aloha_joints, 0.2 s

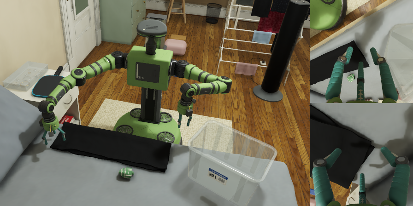R joints 87 40 -107 31 -70 79 -71, 589 -440 50, 2 8 -100, 86 -50 -3, 100. L joints 96 64 -84 115 97 -99 52, 420 273 184, 0 0 -100, -1 100 0, 50. Torso joints 376. Camera 1692 280 1222, -80 -11 -58, -18 98 6
[1.673, 1.111, -1.458, 2.005, 1.697, -1.736, 0.914, 0.49, 1.526, 0.693, -1.863, 0.541, -1.223, 1.374, -1.234, 0.98, 0.376]

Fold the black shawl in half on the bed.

[1.673, 1.110, -1.457, 2.005, 1.697, -1.736, 0.914, 0.49, 1.437, 0.604, -1.819, 0.293, -1.166, 1.406, -1.391, 0.98, 0.376]
